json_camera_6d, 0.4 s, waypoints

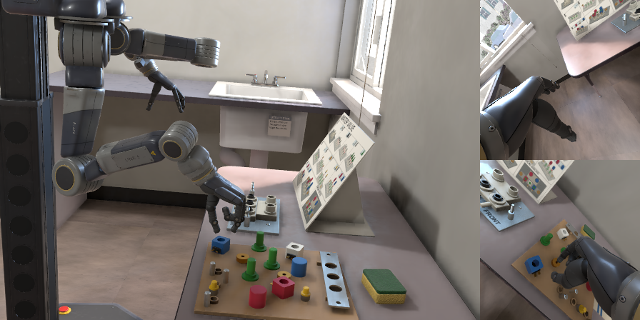R -33 154 1136, -6 96 29, 98 0 20, 12, tips 15 27 125, 15 66 126, 6 43 74, -10 40 66, -22 39 60. L -276 -190 1829, -8 96 28, -99 -4 -12, 96, tips 15 12 123, 21 -106 124, 4 -106 125, -13 -107 122, -28 -104 102. Base. Camera 556, 8 -96 -28
{"right": {"position": [-0.033, 0.154, 1.136], "rotation": [-0.187, -0.292, 0.938, 0.981, 0.005, 0.196], "gripper": 0.012, "thumb": [0.015, 0.027, 0.125], "index": [0.015, 0.066, 0.126], "middle": [0.006, 0.043, 0.074], "ring": [-0.010, 0.040, 0.066], "little": [-0.022, 0.039, 0.060]}, "left": {"position": [-0.276, -0.190, 1.829], "rotation": [0.104, 0.287, -0.952, -0.992, -0.045, -0.121], "gripper": 0.096, "thumb": [0.015, 0.012, 0.123], "index": [0.021, -0.106, 0.124], "middle": [0.004, -0.106, 0.125], "ring": [-0.013, -0.107, 0.122], "little": [-0.028, -0.104, 0.102]}, "base": [0.000, 0.000, 0.000]}

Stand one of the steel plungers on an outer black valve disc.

{"right": {"position": [-0.054, 0.192, 1.071], "rotation": [-0.157, -0.292, 0.944, 0.985, 0.021, 0.170], "gripper": 0.013, "thumb": [0.015, 0.027, 0.125], "index": [0.016, 0.067, 0.126], "middle": [0.006, 0.044, 0.074], "ring": [-0.010, 0.040, 0.066], "little": [-0.021, 0.039, 0.060]}, "left": {"position": [-0.276, -0.190, 1.829], "rotation": [0.104, 0.288, -0.952, -0.992, -0.044, -0.121], "gripper": 0.096, "thumb": [0.015, 0.012, 0.123], "index": [0.021, -0.106, 0.124], "middle": [0.004, -0.106, 0.125], "ring": [-0.013, -0.107, 0.122], "little": [-0.028, -0.104, 0.102]}, "base": [0.000, 0.000, 0.000]}
